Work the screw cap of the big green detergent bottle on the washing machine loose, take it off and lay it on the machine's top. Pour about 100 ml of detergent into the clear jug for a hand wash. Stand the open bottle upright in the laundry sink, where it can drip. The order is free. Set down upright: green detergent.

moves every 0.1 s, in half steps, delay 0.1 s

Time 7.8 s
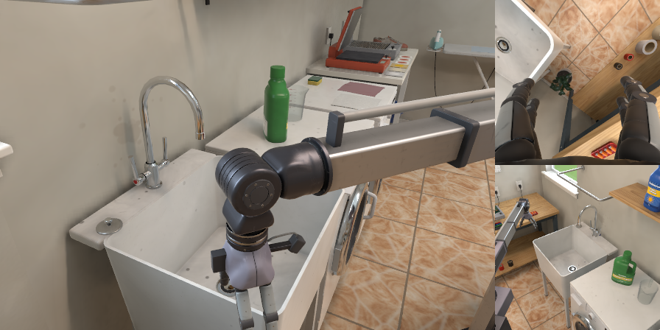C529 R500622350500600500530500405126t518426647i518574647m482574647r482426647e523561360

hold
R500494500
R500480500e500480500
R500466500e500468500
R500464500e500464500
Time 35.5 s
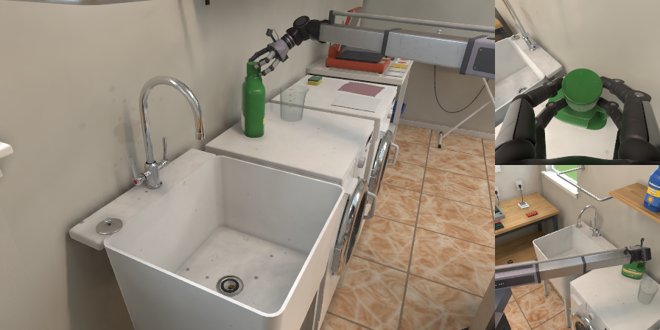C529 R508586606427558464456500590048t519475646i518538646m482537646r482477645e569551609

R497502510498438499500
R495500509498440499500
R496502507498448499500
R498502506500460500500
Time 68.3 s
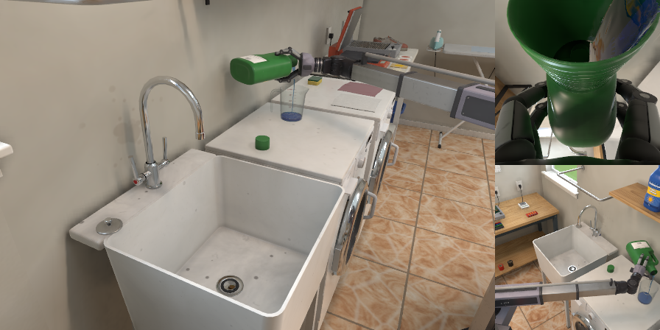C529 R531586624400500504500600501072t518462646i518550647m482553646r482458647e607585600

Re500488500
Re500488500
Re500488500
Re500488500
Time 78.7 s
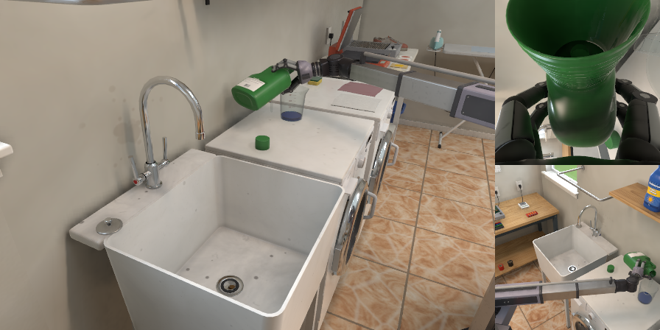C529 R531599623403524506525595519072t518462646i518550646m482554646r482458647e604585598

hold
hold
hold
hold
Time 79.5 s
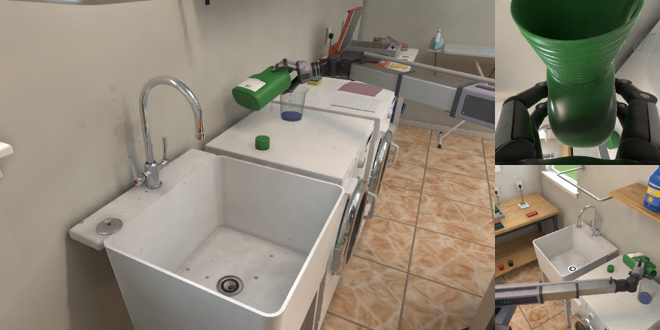C529 R531599623403524506525595519072t518462646i518550646m482554646r482458647e604585598

hold
hold
hold
hold
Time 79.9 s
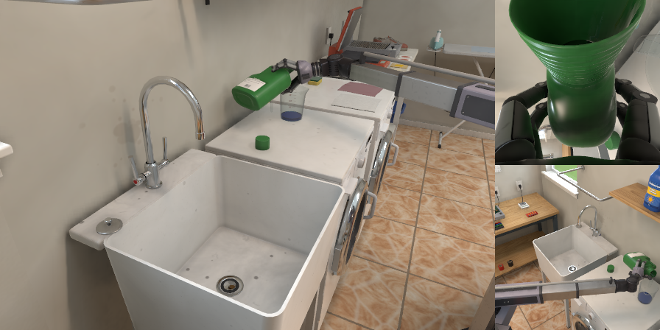C529 R531599623403524506525595519072t518462646i518550646m482554646r482458647e605585598

hold
hold
hold
hold
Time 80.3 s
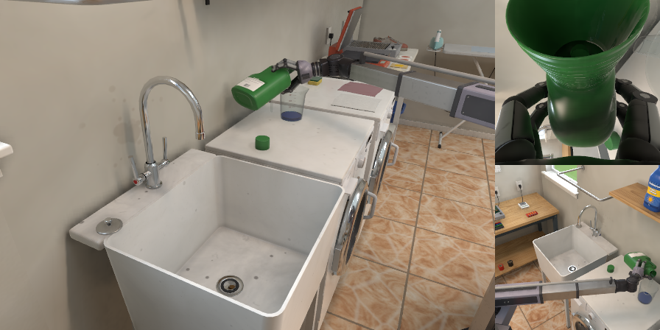C529 R531599623403524506525595519072t518462646i518550647m482554646r482458647e605585598

hold
hold
hold
hold
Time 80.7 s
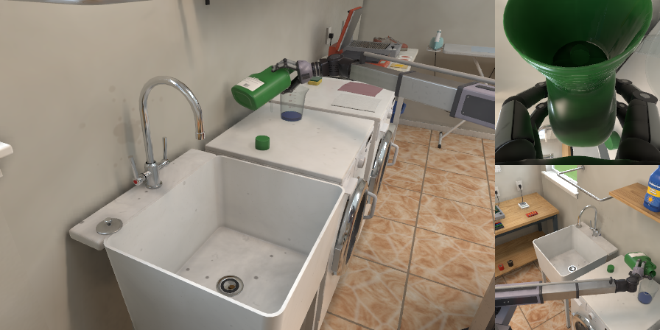C529 R531600623403524506525595519072t518462646i518550647m482554646r482458647e605585598

hold
R503478497e501486498
R503464500e503474500
R502448494e503464500
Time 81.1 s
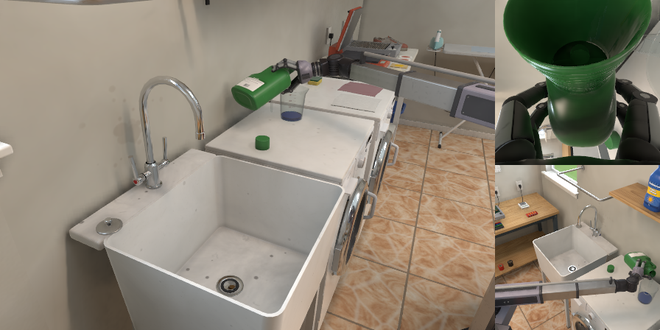C529 R531599623403524506525595519072t518462646i518550647m482554646r482459647e605583598

R503434500e503458500
R503432497e503454500
R503434500e504456501
R503436497e503454500
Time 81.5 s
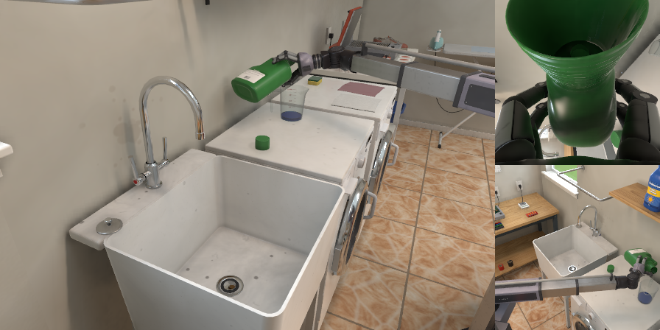C529 R531589623403523506524595519072t518462646i518550646m482554646r482459647e605573598

R503434500e502454501
R501438498e502456501
R501436498e502456501
R501436498e503454500
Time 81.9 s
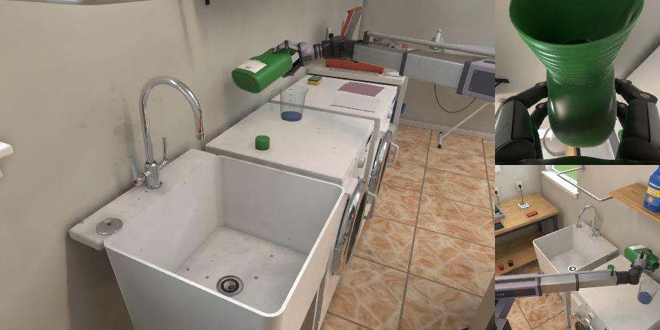C529 R531579623403523506524595519072t518462646i518550646m482554646r482459647e605563598

R503440497e503456500
R503450500e500456500
R503464497e500468500
Re500486500
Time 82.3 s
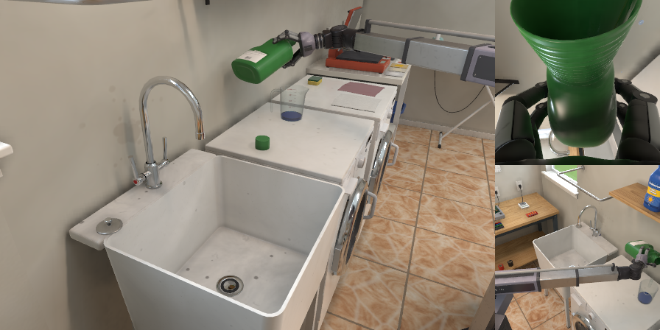C529 R531570623403524506525595519072t518462646i518550646m482554646r482459647e605555598

hold
hold
hold
hold
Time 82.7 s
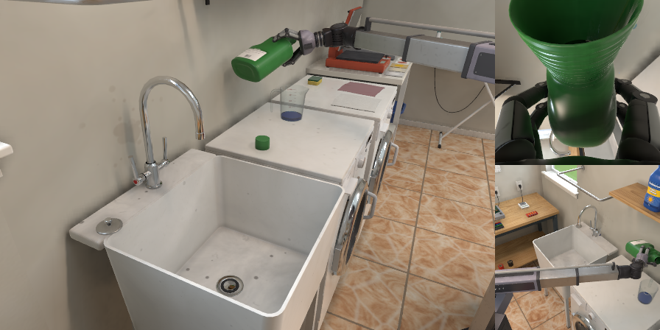C529 R531570623403524506525595519072t518462646i518550647m482554646r482459647e604555598

hold
hold
hold
hold
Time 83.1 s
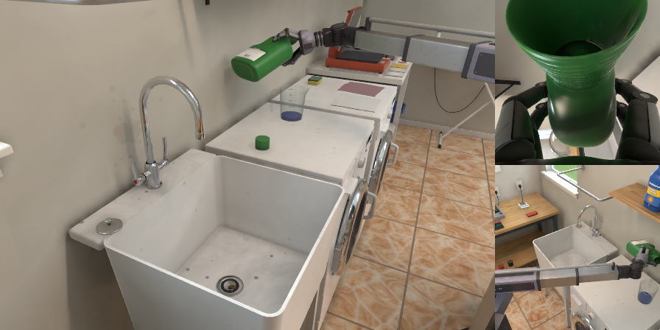C529 R531570623403524506525595519072t518462646i518550647m482554646r482459647e605555598

hold
hold
hold
hold
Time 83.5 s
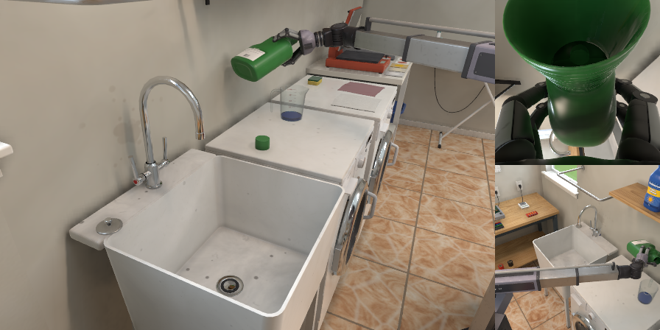C529 R531570623403524506525595519072t518462646i518550647m482554646r482459647e605555598

hold
hold
R496498480502500501500
R489512454508496494500
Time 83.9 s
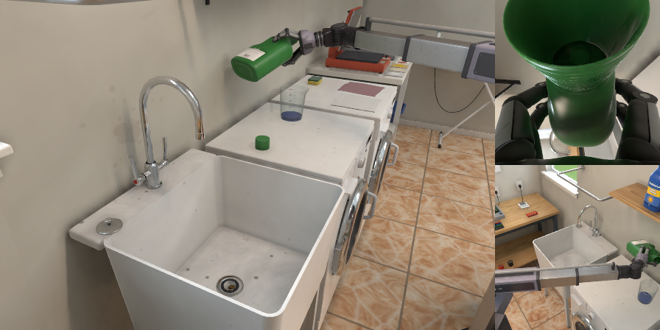C529 R531570623403524506525595519072t518462646i518550647m482554646r482459647e604555597

R484524433513494488500
R481530421517492483500e470492427
R479534414520494480500e464490416
R479532408520494480500e465490412
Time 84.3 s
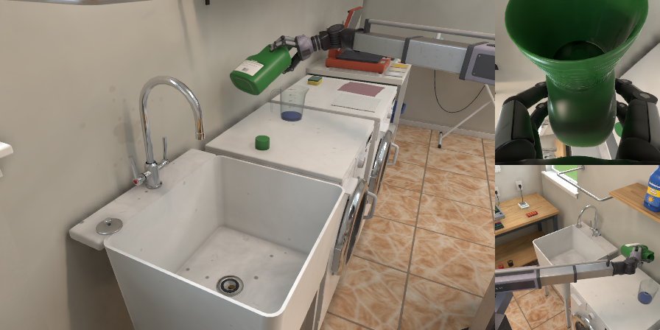C529 R527579609408538507538587533072t518462646i518550647m482554646r482459647e598555582

R480530409520494480500e463492411
R480530407520492480500e462494409
R480528407521492481500e462496407
R478528402520490483500e460498402
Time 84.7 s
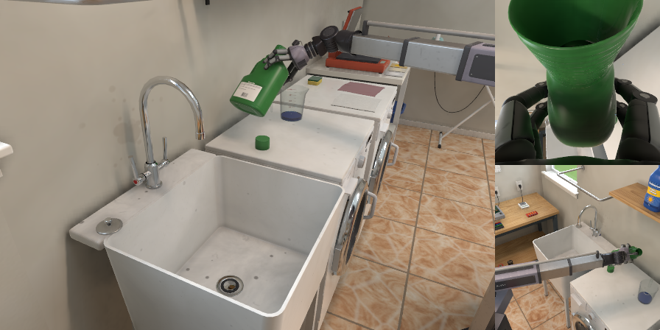C529 R522588590416553510551571549072t518462646i518550646m482554646r482459647e590555563

R478522397520490483500e458496398
R477518398520492483500e457494397
R476518393519490484500e456494391
R475514394520490486500e456498394
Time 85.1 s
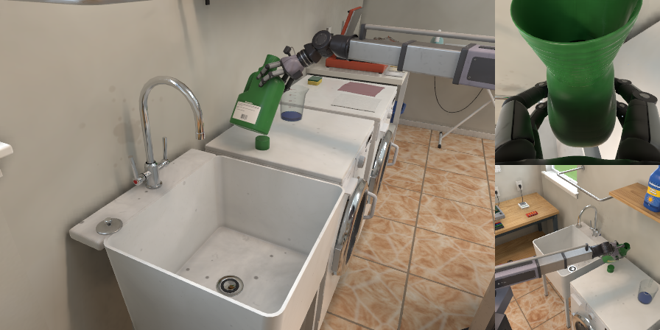C529 R517594571424563514557555561071t518462646i518550647m482554646r482458647e584555546

R475512394517490486500e458496395
R475508394516490487500e457496397
R473508393515490489500
R472506392516490490500
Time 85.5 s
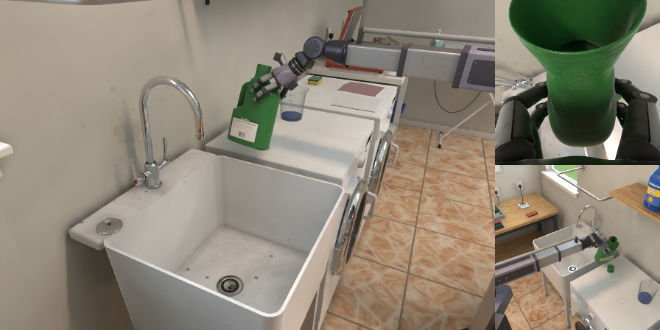C529 R511598546433571520558535573071t518462646i518550647m482554646r482458647e573554518

R470504393516490490500
R472502392516490490500
R469500395515490492500
R469500395513490490500
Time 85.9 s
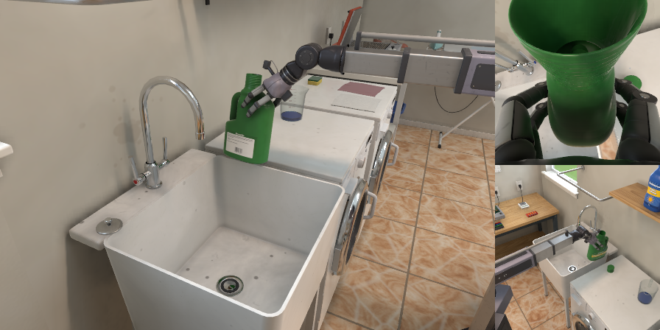C529 R504600523437574525555520581071t518462646i518550647m482554646r482458647e565554496

R466498395512490492500
R469498397511492493500
R473498411511492496500
R482498432508494497500
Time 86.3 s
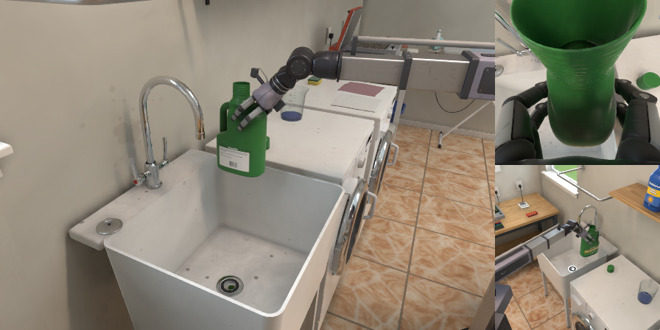C529 R497601501441576528551508586072t518462646i518550647m482553646r482458647e557554476

R492496464504496498500
hold
hold
hold
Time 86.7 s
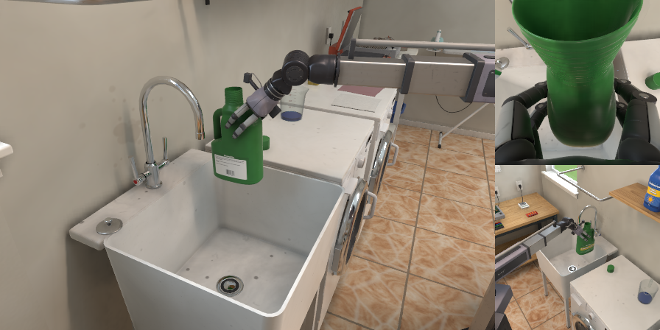C529 R495601495441576528549505587072t518462646i518549647m482553646r482458647e555554472

R504496498
hold
hold
R503494500502500501500
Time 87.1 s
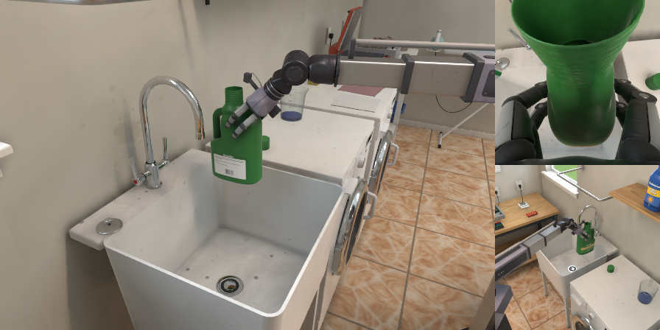C529 R495601495441576528549505587071t518462646i518549647m482553646r482458647e555554472

R504496498503500500500
R504496498
hold
hold
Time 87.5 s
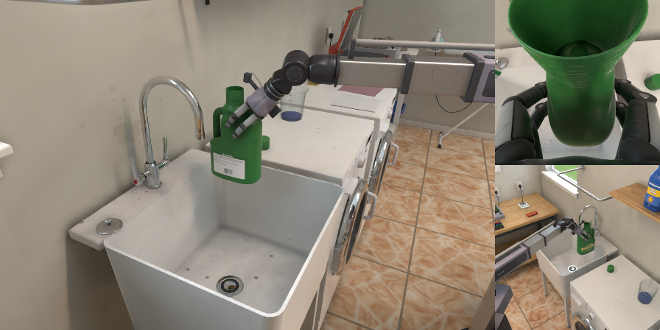C529 R495601495442576529549504587071t518462646i518549647m482553646r482458647e555554472

hold
hold
hold
hold
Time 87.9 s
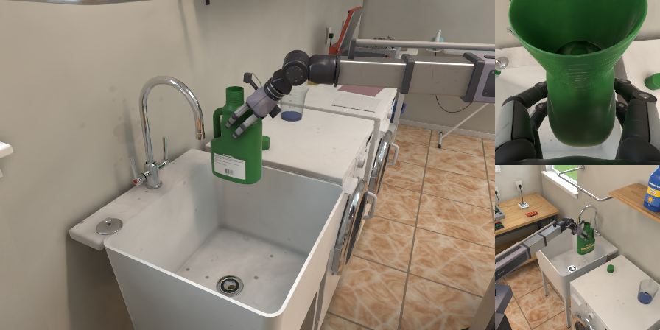C529 R495601495442576529549504587071t518462646i518549647m482553646r482458647e555554472

hold
hold
hold
hold
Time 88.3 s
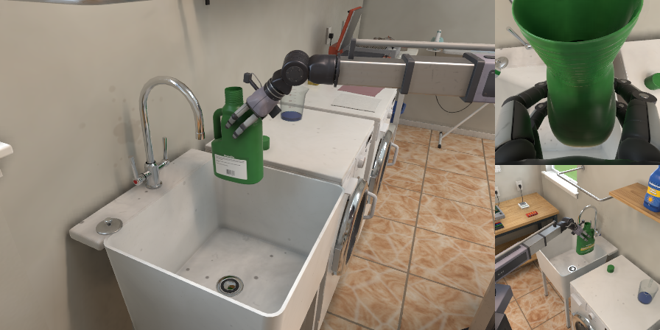C529 R495601495442576529549504587071t518462646i518549647m482553646r482458647e555554472

hold
hold
hold
hold
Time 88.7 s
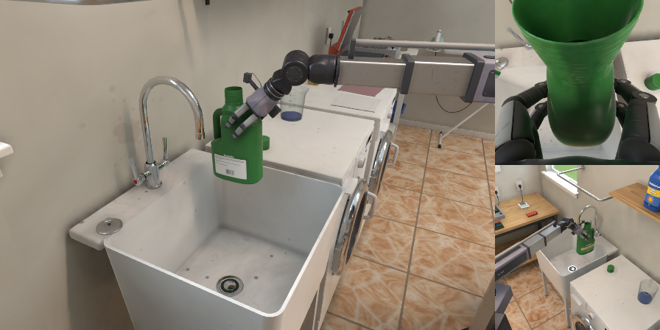C529 R495601495442576529549504587071t518462646i518549647m482553646r482458647e555554472

hold
hold
hold
hold
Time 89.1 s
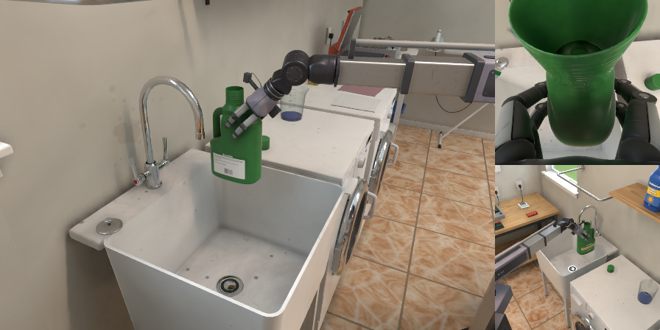C529 R495601495442576529549504587071t518462646i518549647m482553646r482458647e555554472

hold
hold
hold
hold
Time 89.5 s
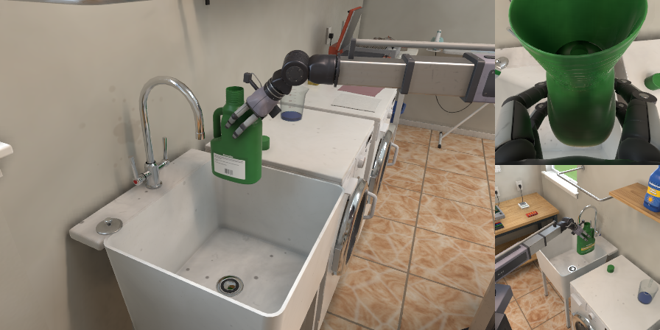C529 R495601495442576529549504587071t518462646i518549647m482553646r482458647e555554472

hold
hold
hold
hold
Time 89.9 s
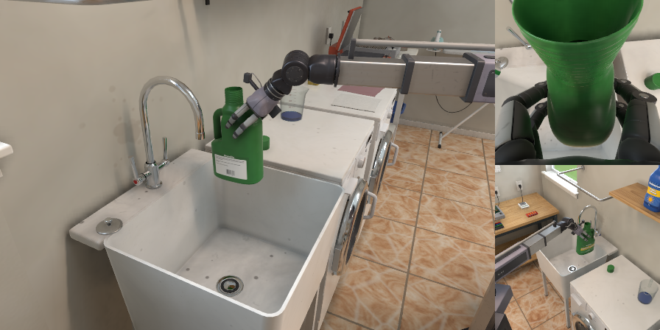C529 R495601495442576529549504587071t518462646i518549647m482553646r482458647e555554472

hold
hold
hold
hold
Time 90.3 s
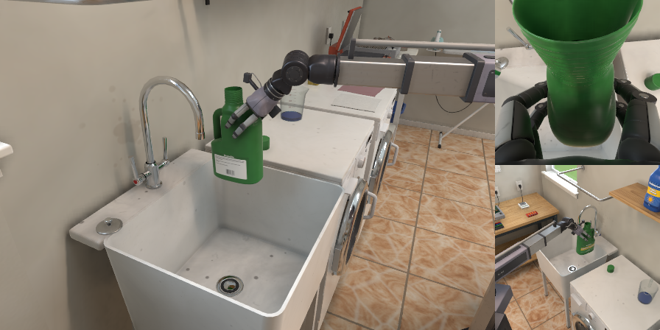C529 R495601495442576529549504587071t518462646i518549647m482553646r482458647e555554472

hold
hold
hold
hold
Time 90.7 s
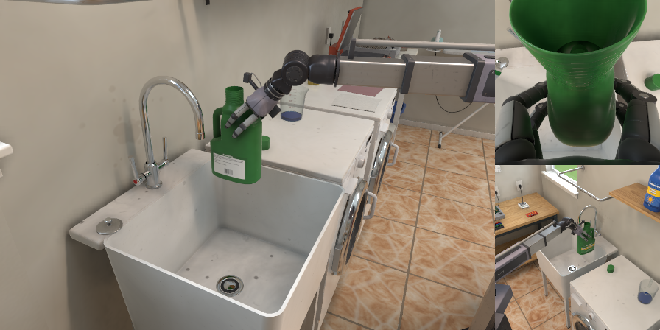C529 R495601495442576529549504587071t518462646i518549647m482553646r482458647e555554472

hold
hold
hold
hold
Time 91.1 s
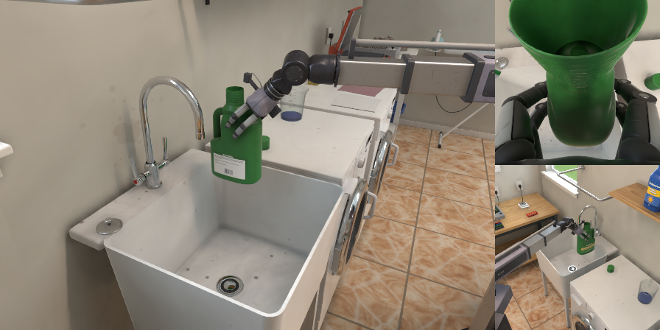C529 R495601495442576529549504587071t518462646i518549647m482553646r482458647e555554472

hold
hold
hold
hold
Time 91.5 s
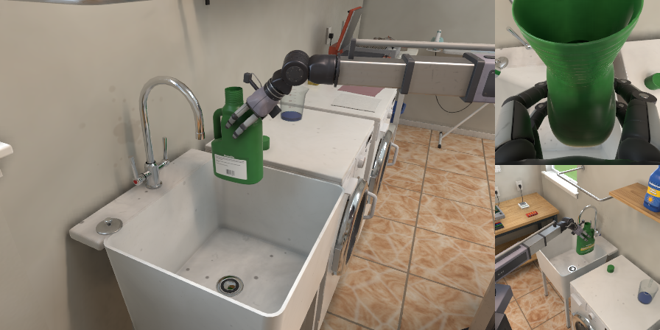C529 R495601495442576529549504587071t518462646i518549647m482553646r482458647e555554472

hold
hold
hold
hold
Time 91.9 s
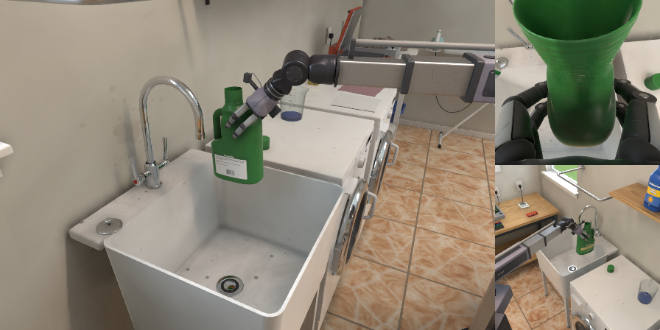C529 R495601495442576529549504587071t518462646i518549647m482553646r482458647e555554472

hold
hold
hold
hold
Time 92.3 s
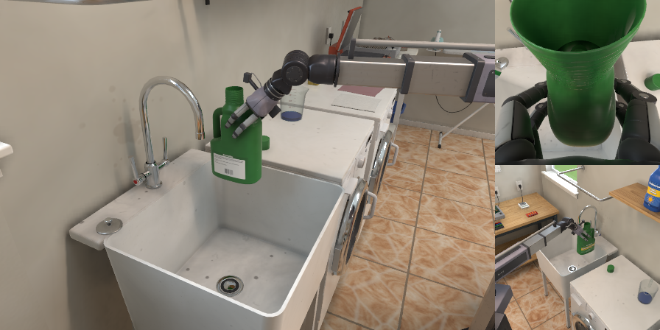C529 R495601495442576529549504587071t518462646i518549647m482553646r482458647e555554472

hold
hold
hold
hold
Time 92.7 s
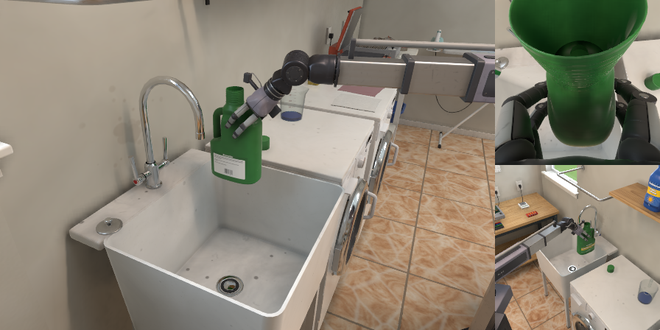C529 R495601495442576529549504587071t518462646i518549647m482553646r482458647e555554472

hold
hold
hold
hold
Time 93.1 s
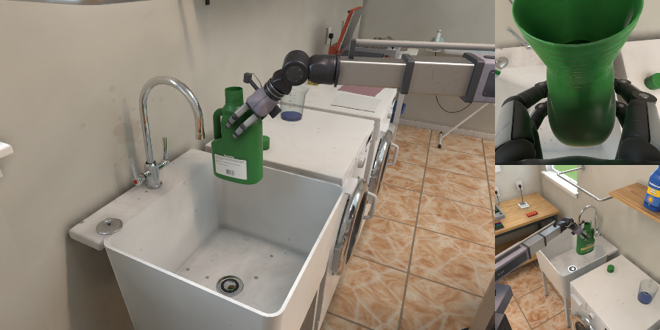C529 R495601495442576529549504587071t518462646i518549647m482553646r482458647e555554472

hold
hold
hold
hold
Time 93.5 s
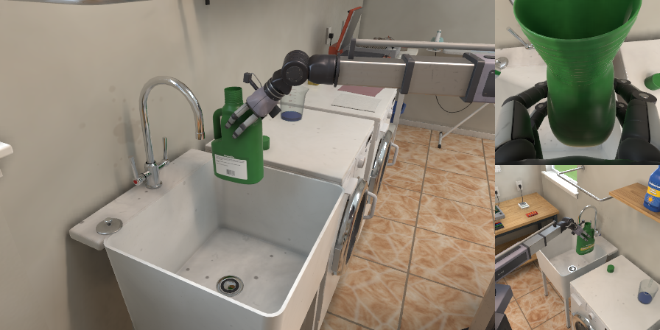C529 R495601495442576529549504587071t518462646i518549647m482553646r482458647e555554472

hold
hold
hold
hold
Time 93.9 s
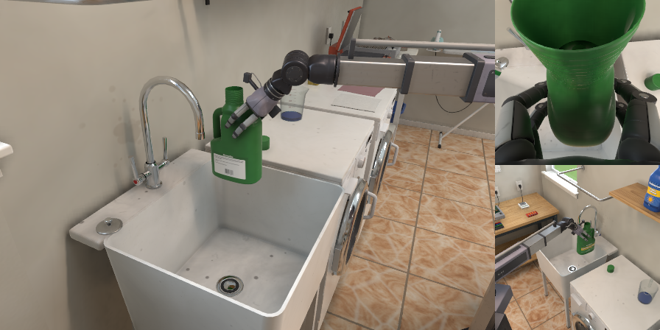C529 R495601495442576529549504587071t518462646i518549647m482553646r482458647e555554472

hold
hold
hold
hold
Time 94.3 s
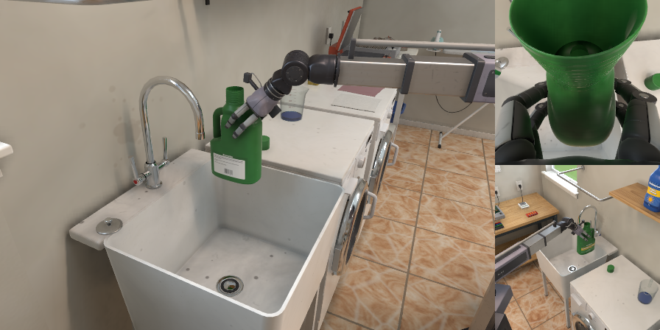C529 R495601495442576529549504587071t518462646i518549647m482553646r482458647e555554472

hold
hold
hold
hold
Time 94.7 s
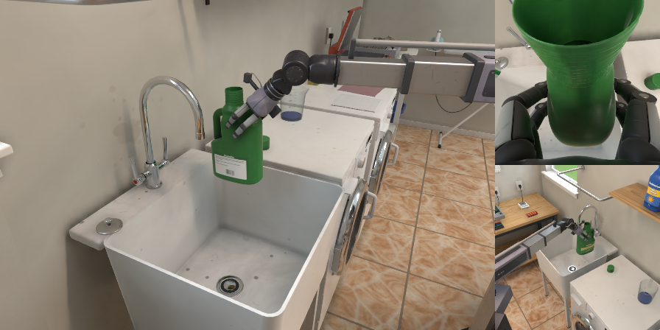C529 R495601495442576529549504587071t518462646i518549647m482553646r482458647e555554472

hold
hold
hold
hold
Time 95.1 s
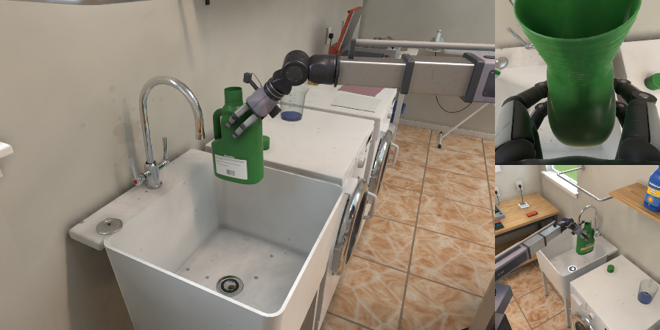C529 R495601495442576529549504587071t518462646i518549647m482553646r482458647e555554472

hold
hold
hold
hold
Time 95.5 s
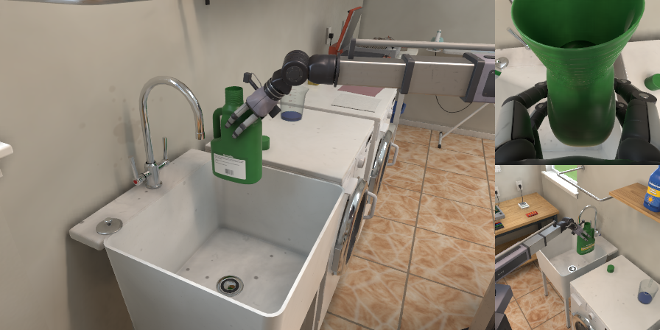C529 R495601495442576529549504587071t518462646i518549647m482553646r482458647e555554472

hold
hold
hold
hold
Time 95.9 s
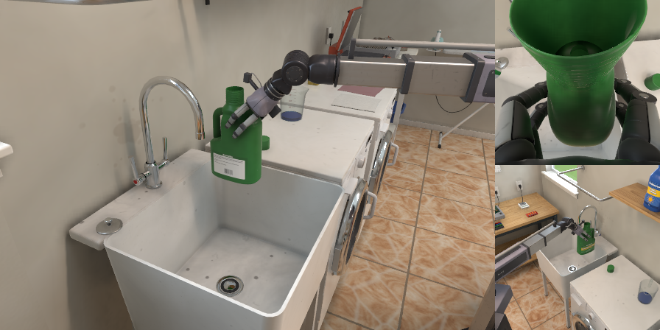C529 R495601495442576529549504587071t518462646i518549647m482553646r482458647e555554472

hold
hold
hold
hold
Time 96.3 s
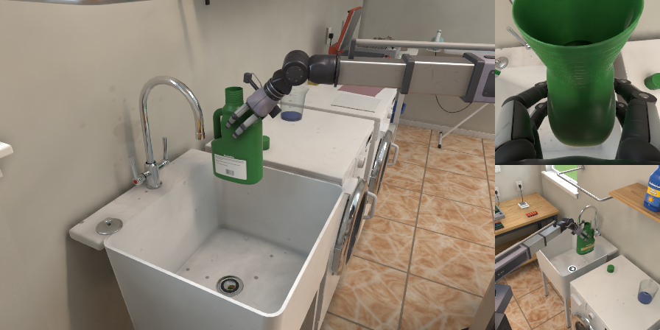C529 R495601495442576529549504587071t518462646i518549647m482553646r482458647e555554472

hold
hold
hold
hold
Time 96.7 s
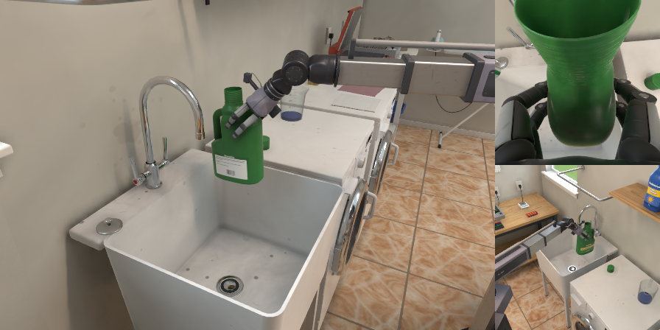C529 R495601495442576529549504587071t518462646i518549647m482553646r482458647e555554472

hold
hold
hold
hold
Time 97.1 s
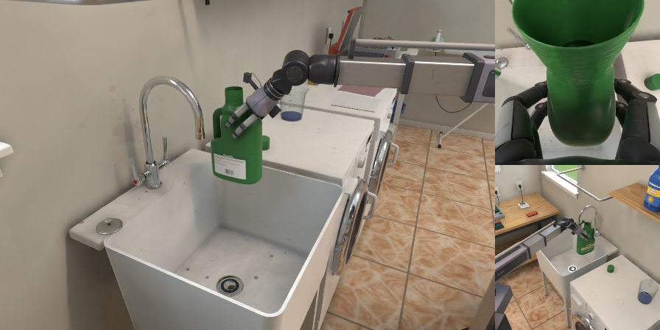C529 R495601495442576529549504587071t518462646i518549647m482553646r482458647e555554472

hold
hold
hold
hold
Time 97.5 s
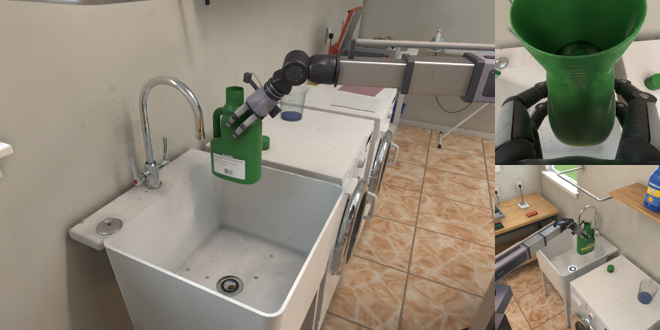C529 R495601495442576529549504587071t518462646i518549647m482553646r482458647e555554472

hold
hold
hold
hold
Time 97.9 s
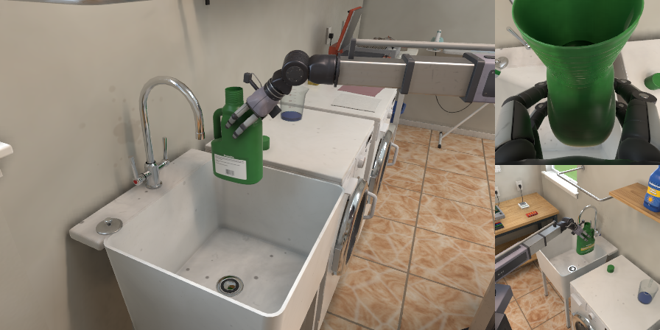C529 R494601495442576529549504587071t518462646i518549647m482553646r482458647e555554472

hold
hold
hold
hold
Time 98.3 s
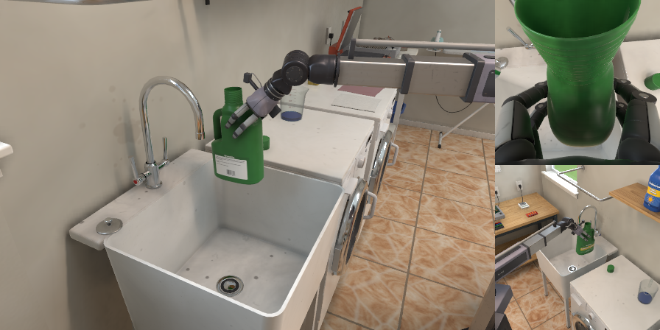C529 R495601495442576529549504587071t518462646i518549647m482553646r482458647e555554472

hold
hold
hold
hold
